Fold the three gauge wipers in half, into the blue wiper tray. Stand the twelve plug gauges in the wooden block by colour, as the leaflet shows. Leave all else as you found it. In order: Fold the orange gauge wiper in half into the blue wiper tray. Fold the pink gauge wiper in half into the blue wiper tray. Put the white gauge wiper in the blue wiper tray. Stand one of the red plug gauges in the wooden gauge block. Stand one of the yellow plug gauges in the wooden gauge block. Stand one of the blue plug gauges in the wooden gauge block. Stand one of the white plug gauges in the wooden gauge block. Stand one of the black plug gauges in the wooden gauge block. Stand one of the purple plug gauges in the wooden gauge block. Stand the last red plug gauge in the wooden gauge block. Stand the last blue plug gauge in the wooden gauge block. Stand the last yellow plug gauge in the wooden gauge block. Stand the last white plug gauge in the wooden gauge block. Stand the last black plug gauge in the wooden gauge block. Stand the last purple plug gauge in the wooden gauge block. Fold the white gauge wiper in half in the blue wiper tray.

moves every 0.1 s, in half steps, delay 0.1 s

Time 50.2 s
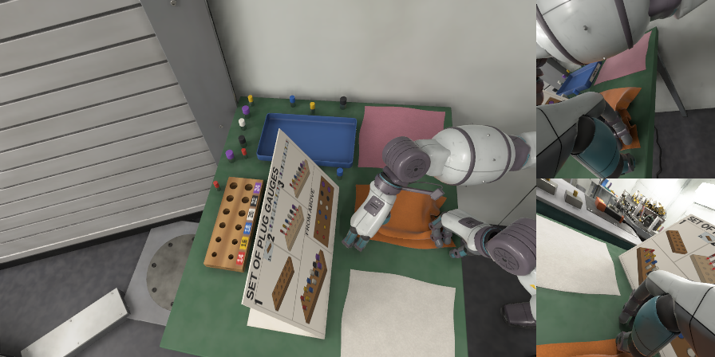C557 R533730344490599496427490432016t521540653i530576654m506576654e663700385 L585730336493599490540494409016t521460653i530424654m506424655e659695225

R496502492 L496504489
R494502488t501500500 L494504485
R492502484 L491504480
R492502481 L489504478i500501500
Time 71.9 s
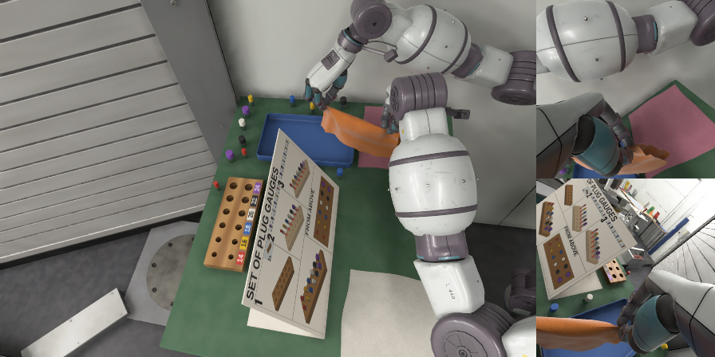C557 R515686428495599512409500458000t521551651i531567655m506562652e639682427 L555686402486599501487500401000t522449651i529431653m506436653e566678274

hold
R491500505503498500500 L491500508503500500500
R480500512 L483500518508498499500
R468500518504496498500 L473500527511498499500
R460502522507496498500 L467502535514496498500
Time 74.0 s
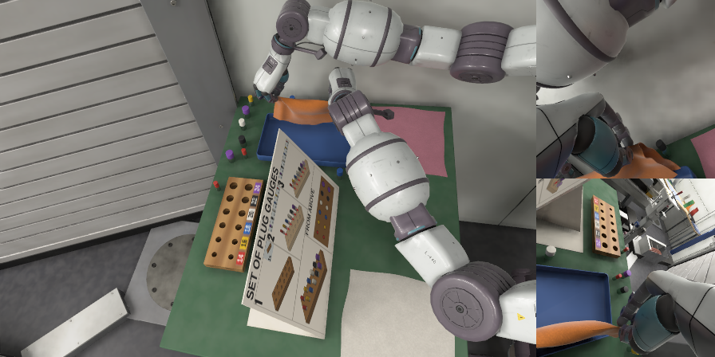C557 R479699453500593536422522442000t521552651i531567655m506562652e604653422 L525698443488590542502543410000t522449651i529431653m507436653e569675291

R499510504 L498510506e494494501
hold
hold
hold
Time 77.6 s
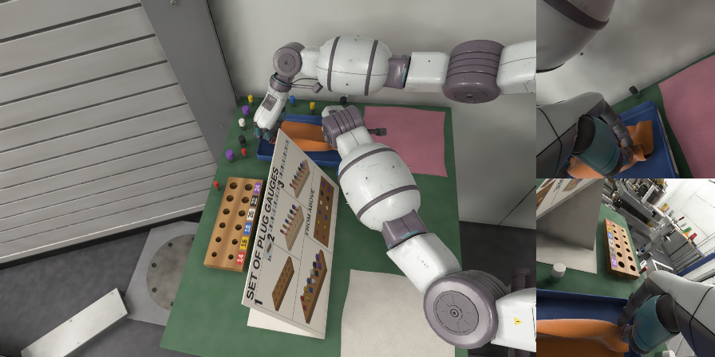C557 R474722432494599513429504430000t521552651i531567655m506562652e598657411 L520722422490599506509507401000t522449651i529431653m507436653e565672287

R497522482494498501500 L497522482492498501500
R495520483496498502500 L497522485493498499500
R496520486496498502500 L497518488494498501500
R497516490 L497514490
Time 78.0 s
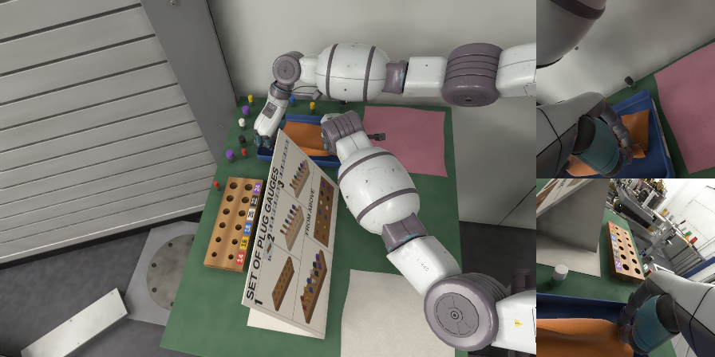C557 R473727428492599509431501428000t521552651i531567655m506562652e596657408 L519727418490599500510501401000t522449651i529431653m507436653e565673286

R499510492 L501510493497500500500
L501506496
hold
hold
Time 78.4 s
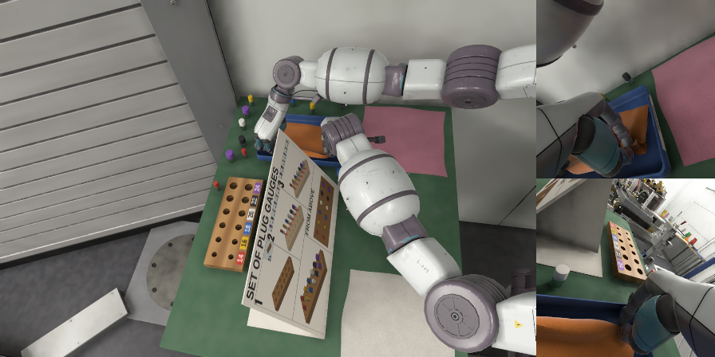C557 R473728427492599508431500428000t521552651i531567655m506562652e596657407 L519728417490599499510500401000t522449651i529431653m507436653e565673286

hold
R499492504 L499494504503500500500
R497482508501502498500 L498484509506500499500
R496472515504502498500 L497472513507502501500
R496466517507504498500 L496464517510502500500
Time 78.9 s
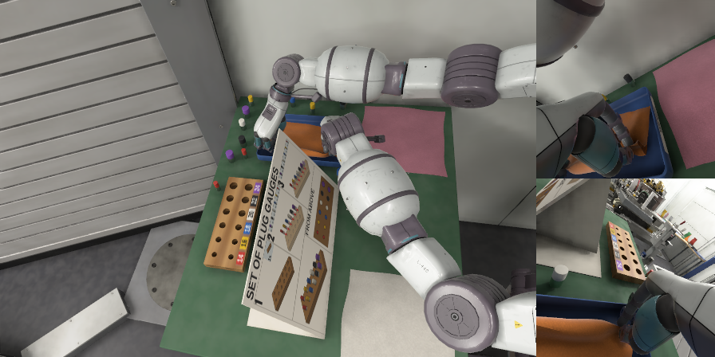C557 R473727428493599508430501428000t521552651i531567655m506562652e596657408 L519727418490599501510502401000t522449651i529431653m507436653e565673286

R498460522507504498500 L497460520513504500500
R497456523508504499500 L498458522513504500500
R500458526508504499500 L500458523513502500500e494492501
R503458525508506499500 L503458525514502501500e496492499
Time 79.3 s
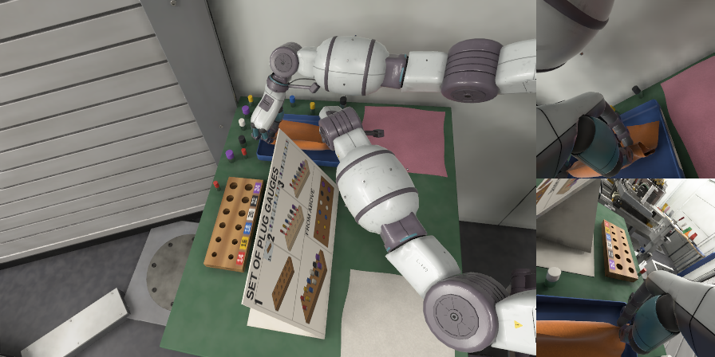C557 R472718432494599515428506431000t521552651i531567655m506562652e597655411 L518718423490599510508511401000t522449651i529431653m507436653e564672286

R503458525510504497500 L504458524514502501500
R504456524510504497500 L507458523514502501500
R506456525508504499500 L507458523514502501500
R507460526508504499500 L506460525514504501500
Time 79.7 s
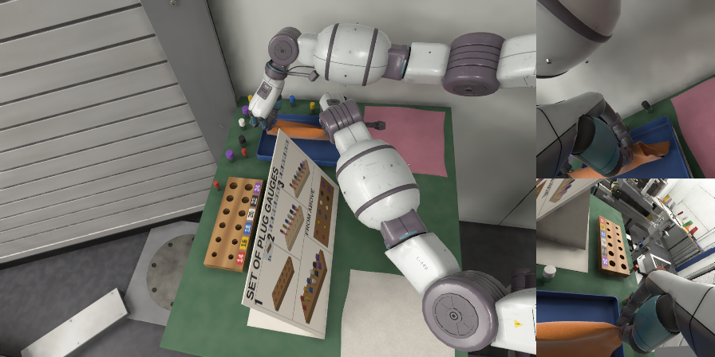C557 R473710437496598520427511433000t521552651i531567655m506562652e598653413 L519710427489598519507520402000t522449651i529431653m507436653e564671286

R506460528508504499500 L506460528514504501500
R506462531510506497500 L508464529516502500500
R507476536511506499500 L508476535517502501500
R509488540511506499500 L509488540517502501500
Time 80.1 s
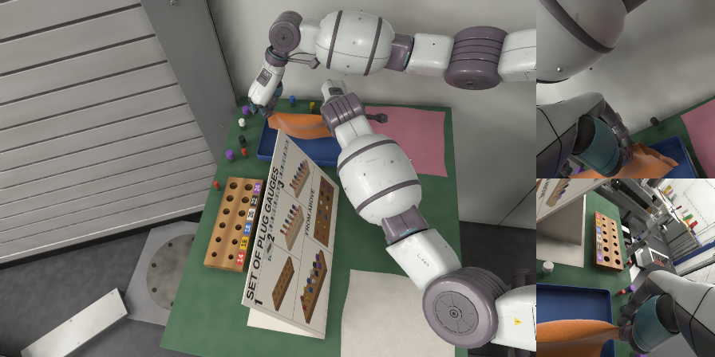C557 R475701444498596528424516437000t521552651i531567655m506562652e599651418 L520701434489595531504531405000t522449651i529431653m507436653e565671289

R509496540511504499500 L509496540517502501500
R507496539510504497500 L509500537514502501500
R505500529508502499500 L506502528512500502500e504502511
R502500520 L505500519507500501500e496494505
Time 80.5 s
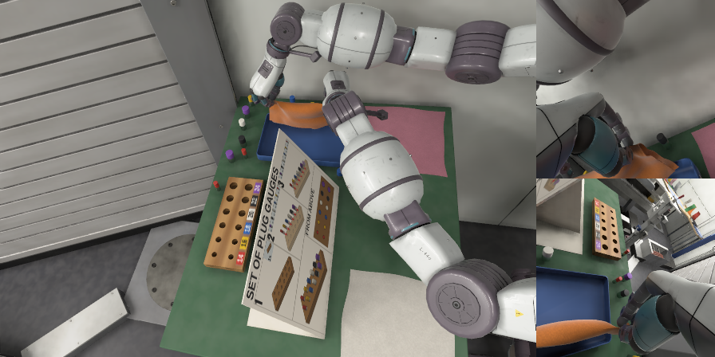C557 R476700453500594535422522441000t521552651i531567655m506562652e600650420 L522700443489591541502541409000t522449651i529431653m507436653e567672293

R503500510 L502500507504500501500e496494499
L500498503e500498500
R501498498500502500500
hold
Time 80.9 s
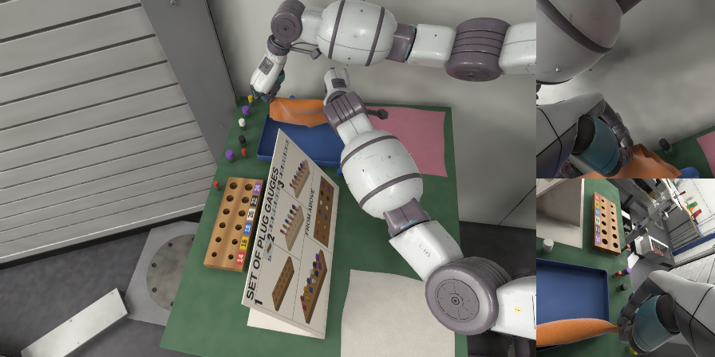C557 R477699455499593536422522441000t521552651i531567655m506562652e601650420 L522699445488590543502544410000t522449651i529431653m507436653e567672293

hold
R499498502
hold
hold
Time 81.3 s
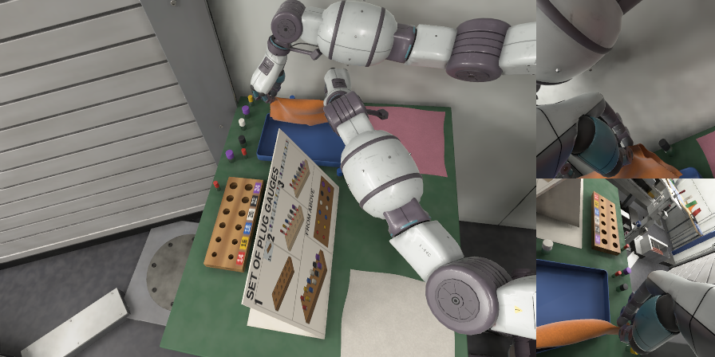C557 R477700455500593536422522442000t521552651i531567655m506562652e601650420 L522700445488590543502544410000t522449651i529431653m507436653e567672293

hold
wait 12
R498504496 L500504497
R498510493 L499510494
R497516488500498500500 L499516489498500499500
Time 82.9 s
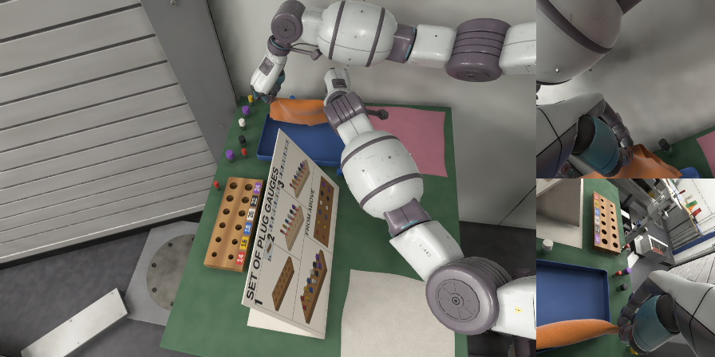C557 R477700454500593536422522442000t521552651i531567655m506562652e600650420 L522700444488590543502544410000t522449651i529431653m507436653e567672292

R497520485 L497520485496500499500
R497522482499498502500 L497522482496500499500
R497524482497498500500 L495522481494500501500
R495524481494498501500 L496524479493500499500
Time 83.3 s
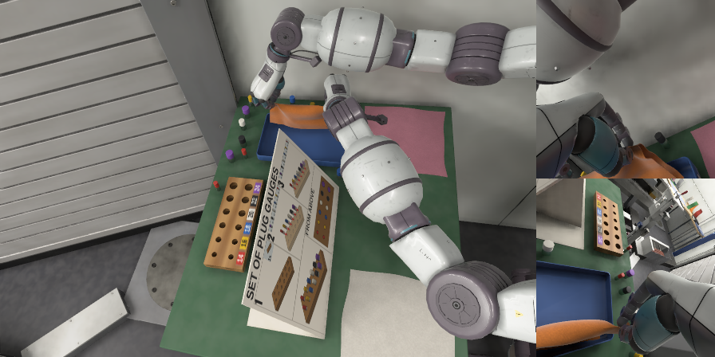C557 R476704451499594535422522441000t521552651i531567655m506562652e601652419 L522704442489590541503542409000t522449651i529431653m507436653e567673291

R495520478494498501500 L495520481491500498500
R495522478494498501500 L496522479491500498500
R496524479494498501500 L495522481490498500500
R496522479494498501500 L495522478490498500500
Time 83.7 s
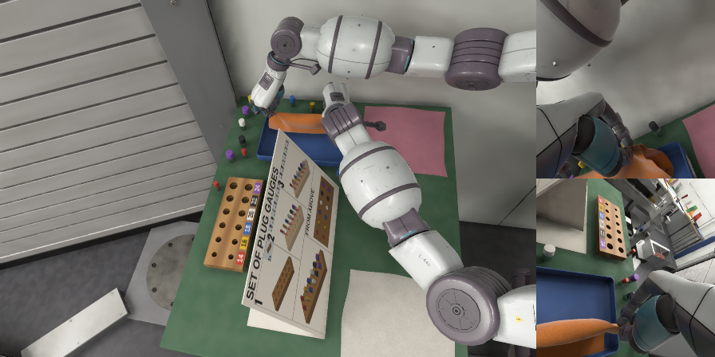C557 R475709447499595532423519439000t521552651i531567655m506562652e600653416 L521708437489593536503537407000t522449651i529431653m507436653e567673288

R496520479494498501500 L495520478493498499500
R495520478496498502500 L495520478493500499500
R495520478496498502500 L495522478493500499500
R496522476497498500500 L493520479493500499500
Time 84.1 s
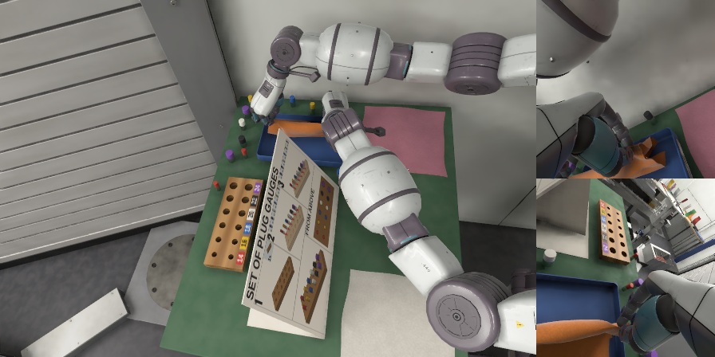C557 R474714442497596528424516437000t521552651i531567655m506562652e599656414 L520714432489595530504530405000t522449651i529431653m507436653e566674286

R495520478496498499500 L495522478
R496520479 L495518481496498499500
R497516482497498500500 L495516481496498499500
R498512486 L497510488
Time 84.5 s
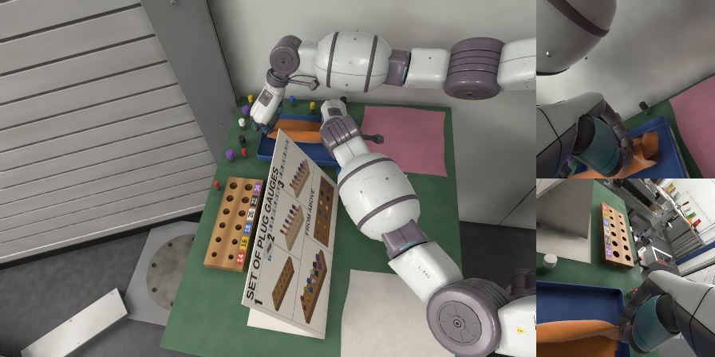C557 R473717438497597526425515436000t521552651i531567655m506562652e598656412 L519718428490596527505527404000t522449651i529431653m507436653e566675284

R497508490 L499508489497500500500
hold
hold
hold
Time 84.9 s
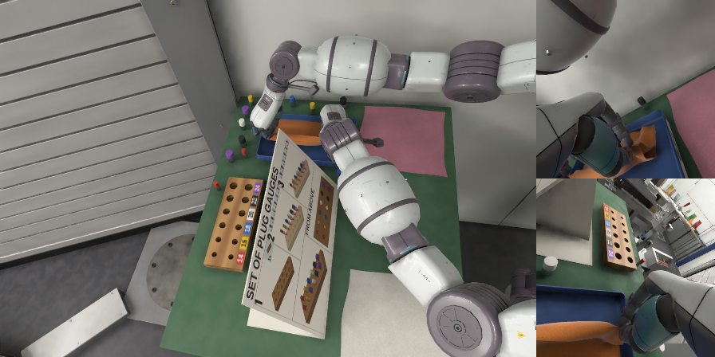C557 R473719435497597525425515435000t521552651i531567655m506562652e598657410 L519719426489596525505526403000t522449651i529431653m507436653e566675282

hold
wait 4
R500490500497498500500 L500492500497500500500
R501480498496496502500 L498480499492498501500
R500466497494496501500 L498466499486498502500
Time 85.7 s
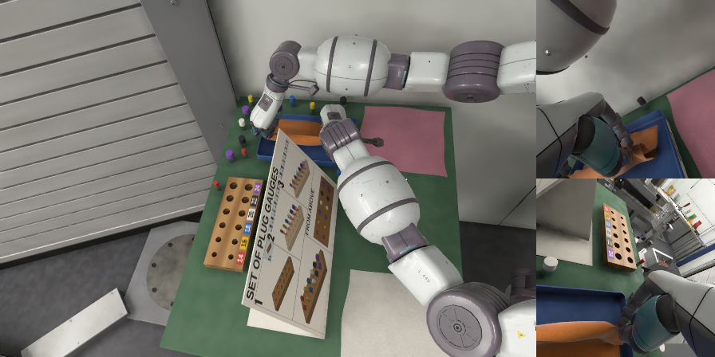C557 R473719435497597525426514435000t521552651i531567655m506562652e598657411 L519719425489596524505525403000t522449651i529431653m507436653e565675282

R501462493493496499500 L498460496482498501500
R497454488492496501500 L497456490482498501500
R497454485489496501500 L494452482483498502500
R495456478489498501500 L493456477484498500500
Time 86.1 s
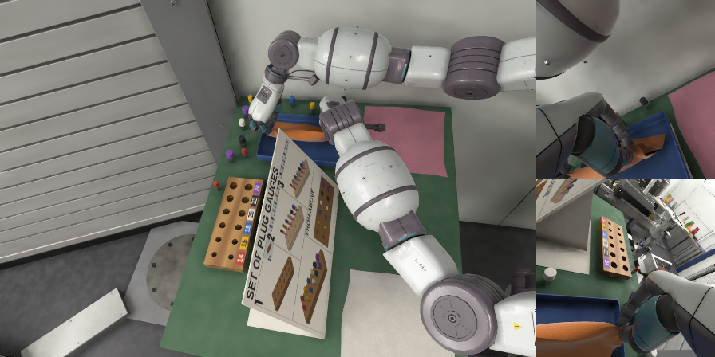C557 R472711434495598520428510432000t521552651i531567655m506562652e598655412 L518711424488598513506514401000t522449651i529431653m507436653e562669285

R494458472492500501500 L493456474487500500500
R492466468492500501500 L494466472492500501500
R492474471493500502500 L495472471493500502500
R493480477494500501500 L494482475494500501500e484486482
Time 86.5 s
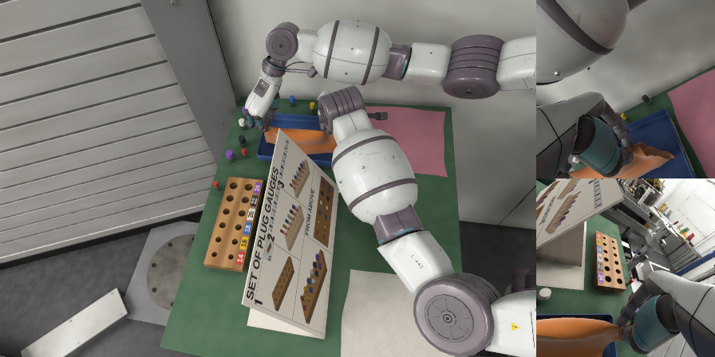C557 R471702427494599512428504430000t521552651i531567655m506562652e597654411 L517702418487599505507506400000t522449651i529431653m507436653e557663282

R497488482 L495486483
hold
R500498497 L500498497
hold
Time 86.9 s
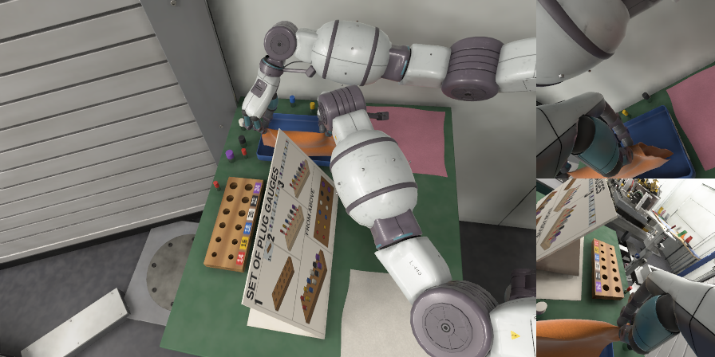C557 R470700424494599511428503430000t521552651i531567655m506562652e596655411 L516699415487599503507504400000t522449651i529431653m507436653e555662280

R500498500499500502500
R500500500
hold
hold
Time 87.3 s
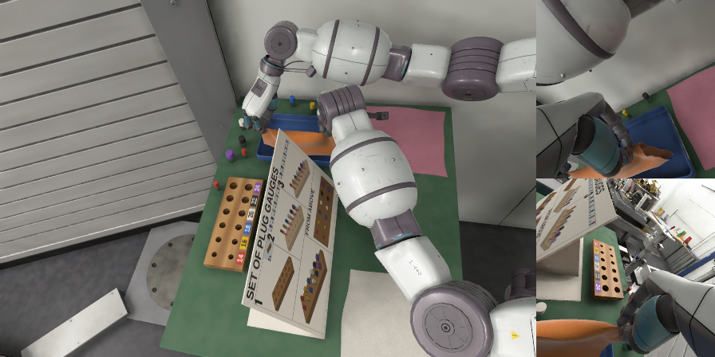C557 R470699424493599510428502430000t521552651i531567655m506562652e597655411 L516699415487599503507504400000t522449651i529431653m507436653e555662280

hold
hold
hold
hold
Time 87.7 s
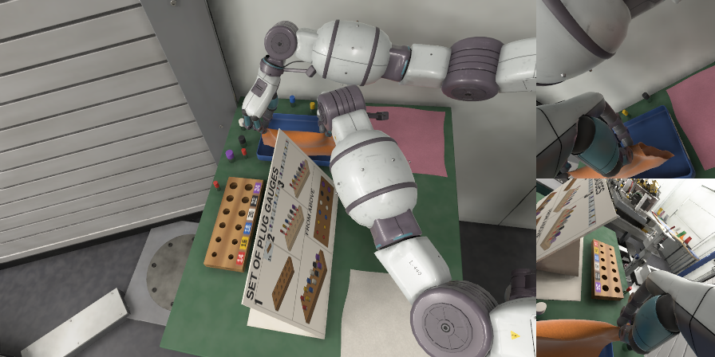C557 R470699424493599510428502430000t521552651i531567655m506562652e597655411 L516699415487599503507504400000t522449651i529431653m507436653e555662280

hold
hold
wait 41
R498492496 L499490494
R497482490 L499482492
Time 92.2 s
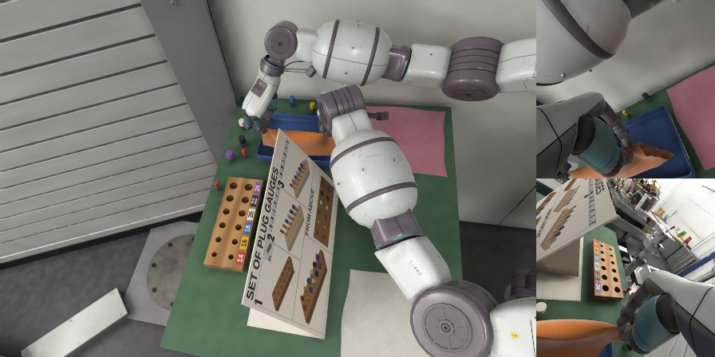C557 R470699424493599510428502430000t521552651i531567655m506562652e597655411 L516699414487599503507504400000t522449651i529431653m507436653e555662280

R497474488501500498500 L497476488
R499478489 L497480488
R498486493 L498486493
hold
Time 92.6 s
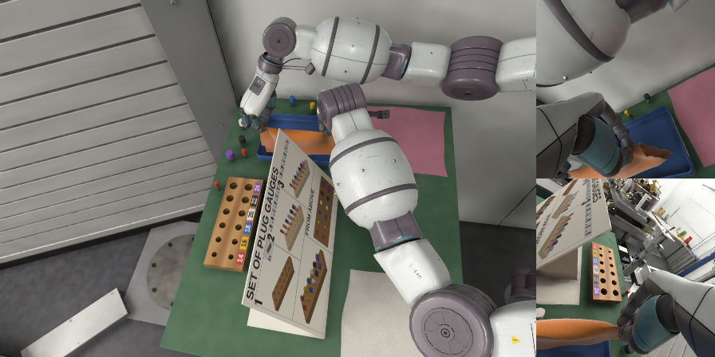C557 R470695422494599511428503430000t521552651i531567655m506562652e596654411 L516695412487599503507504400000t522449651i529431653m507436653e554661278

hold
hold
hold
hold
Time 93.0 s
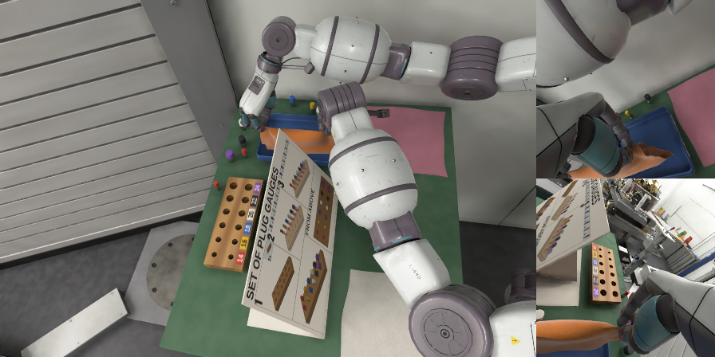C557 R470695422494599511428503430000t521552651i531567655m506562652e596654411 L516695412487599503507504400000t522449651i529431653m507436653e554661278

hold
hold
hold
hold
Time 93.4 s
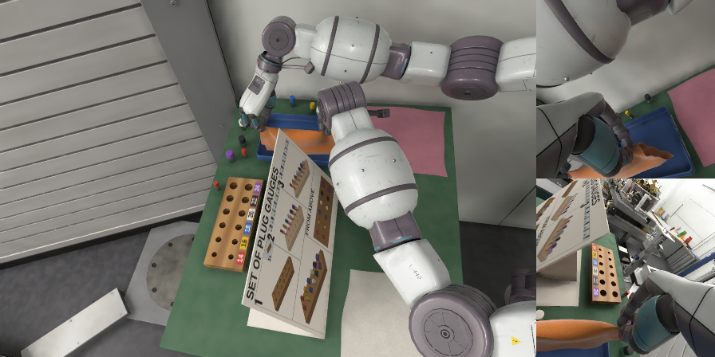C557 R470694422494599511428503430000t521552651i531567655m506562652e596654411 L516694412487599503507504400000t522449651i529431653m507436653e554661278

hold
hold
hold
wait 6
R502506501 L500506500
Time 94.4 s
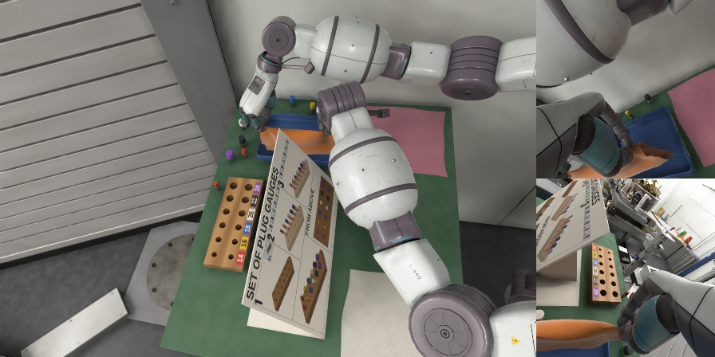C557 R470695422494599511428503430000t521552651i531567655m506562652e596654411 L516694412487599503507504400000t522449651i529431653m507436653e554661278

R502512504 L500512503
R502518507 L502518507
R501520511 L503520512499500502500
R503522515502502501500 L503524515
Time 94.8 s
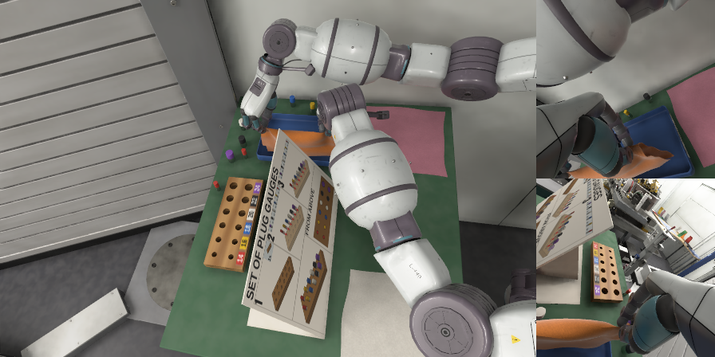C557 R470698423494599511428503430000t521552651i531567655m506562652e596654411 L516698414487599502507503400000t522449651i529431653m507436653e555661279

R505526517 L503526515
R505526517 L505524517
R503522518 L503522518
R502520520 L503522518
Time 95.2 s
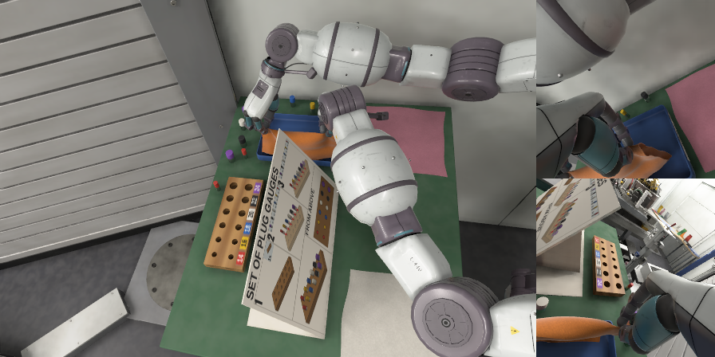C557 R471703427494599511428503431000t521552651i531567655m506562652e597655411 L517703417487599502507503400000t522449651i529431653m507436653e556663283

R505524519 L503524518
R505524519 L504522521
R505522519 L505522522503500500500
R504520521503500500500 L505522519
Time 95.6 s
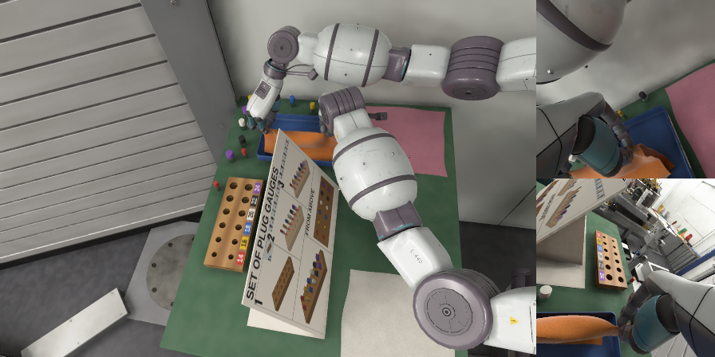C557 R472707430494599511428503431000t521552651i531567655m506562652e597655412 L517707421487599502507503400000t522449651i529431653m507436653e558664286

R504522521 L503522518503500500500
R505522519503500500500 L505522519503500500500
R505522519 L507522521
R505522522503500500500 L505522522503500500500
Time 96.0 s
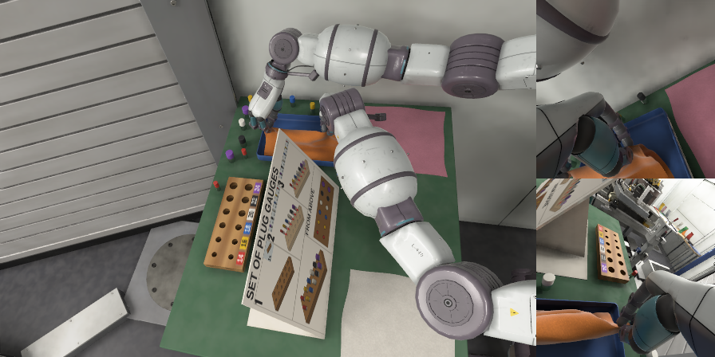C557 R473712435494599513428505431000t521552651i531567655m506562652e597654412 L519712425487599504507505400000t522449651i529431653m507436653e561665290

R505520522 L504520521
R504520521503500500500 L505520522503500500500
R505522519503500500500 L505520522
R505518519 L505518519503500500500e503494512
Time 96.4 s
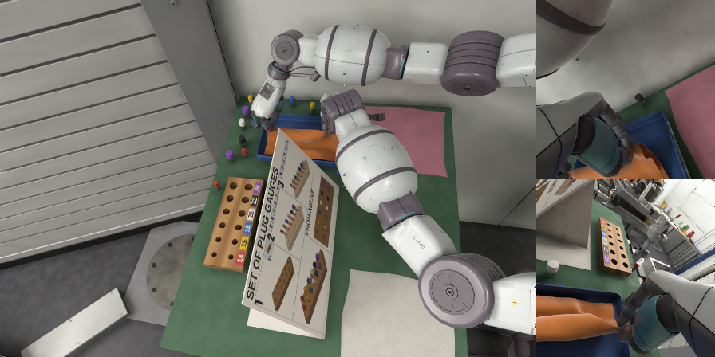C557 R474717439494599515428506431000t521552651i531567655m506562652e596652413 L520717430488599505507506400000t522449651i529431653m507436653e563666295

R503514518503500500500 L503514518e497488508
R502510514 L501510511e493486505
R501508508 L501510508503500500500e495490503
R501504506
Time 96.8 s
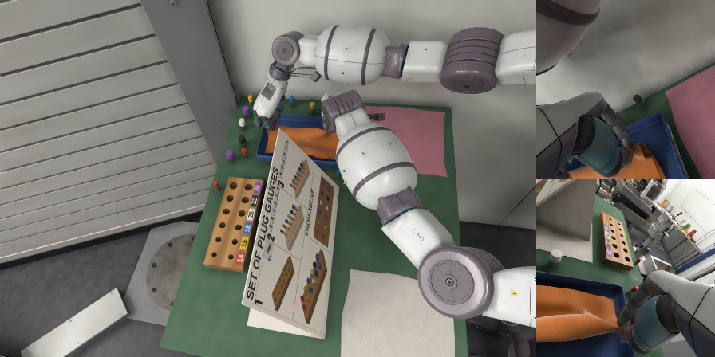C557 R474719442494599516428507431000t521552651i531567655m506562652e595651413 L520719433488599506507507400000t522449651i529431653m507436653e562664296

hold
L503500500
hold
hold
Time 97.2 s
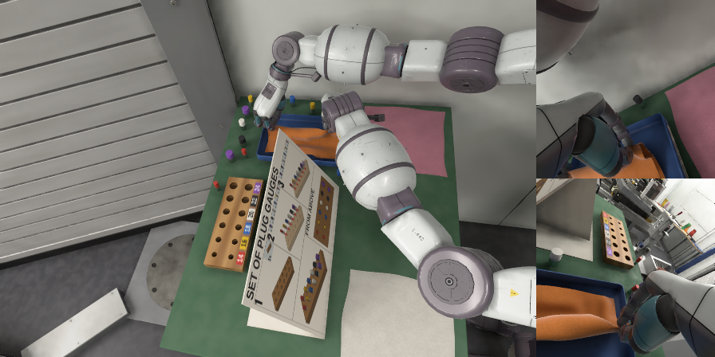C557 R474719443494599516428507431000t521552651i531567655m506562652e595650413 L520719433488599507507508401000t522449651i529431653m507436653e562664296

hold
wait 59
R502502501503500500500 L500502503e496494499
R502506504 L501506506503498500500e493492499
R502510507504500498500 L499510507504498498500e494492498
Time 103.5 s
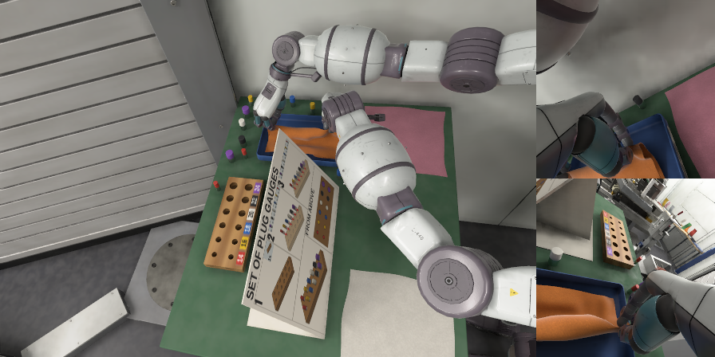C557 R475720443495598517428508431000t521552651i531567655m506562652e596651413 L520720434488599508507509401000t522449651i529431653m507436653e561663296

R501510511506500499500 L501512508506500499500e497494500
R501512511507498498500 L501514511507500498500e499496502
R503516512507498498500 L506516512507500498500e499498502
R503514510507500498500 L504514511507500498500e499498502
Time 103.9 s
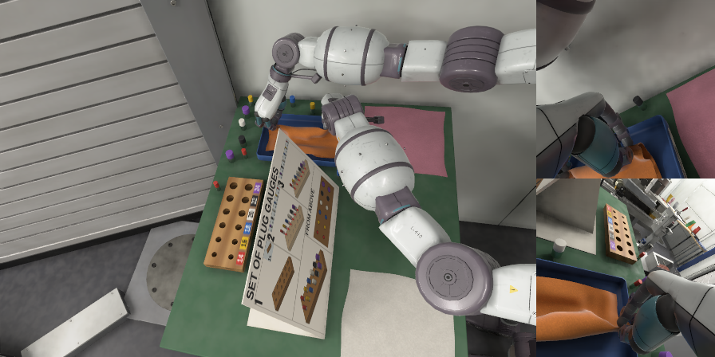C557 R475722445495598521428511431000t521552651i531567655m506562652e595649413 L521722436489599512508512401000t522449651i529431653m507436653e561662296

R503512510506500499500 L503510510506500499500e497494500
R501506508506500499500 L499508507506500499500e496492502
R501506506 L501506506e494492501
L500504503e497496500
